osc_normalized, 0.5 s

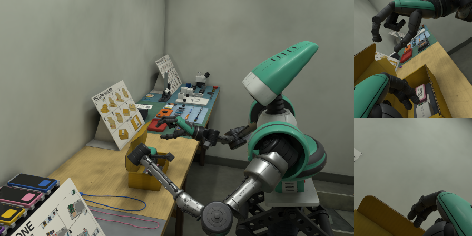R 522 -18 1014, 90 18 -39, 38 8 92, 36, tips 15 23 124, 23 76 125, 7 71 125, -10 41 64, -22 40 57. L 520 114 904, 1 -37 -93, -13 92 -37, 35, tips 15 -22 124, 24 -72 125, 6 -71 125, -10 -41 64, -22 -40 57. Base. Camera 205 1251 1540, 18 -92 -33, -97 -21 6

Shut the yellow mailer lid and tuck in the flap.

[0.017, -0.445, -0.041, -0.159, 0.507, 0.193, 0.28, 0.000, 0.000, 0.000, 0.000, 0.000, 0.000, 0.000, 0.000, 0.000, 0.000, -0.007, 0.008, -0.002, 0.000, 0.009, -0.008, 0.182, 0.079, -0.221, 0.210, 0.480, 0.28, 0.000, 0.000, 0.000, 0.000, 0.000, 0.000, 0.000, 0.000, 0.000, 0.000, 0.006, 0.005, -0.002, 0.001, 0.009, 0.000, 0.000, 0.000]
